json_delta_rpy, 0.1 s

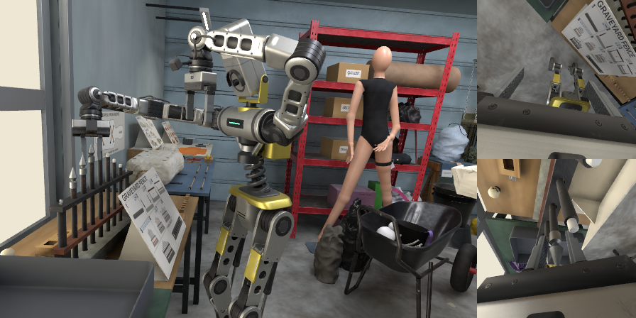R 597 -93 346, 4 34 -94, -100 10 0, 32. L 357 188 505, 0 0 -100, 0 -100 0, 110. Base. Camera 733 966 541, -55 -82 -17, -83 55 7

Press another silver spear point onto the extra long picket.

{"right": {"position": {"x": -1.0, "y": -4.0, "z": 11.0}}}
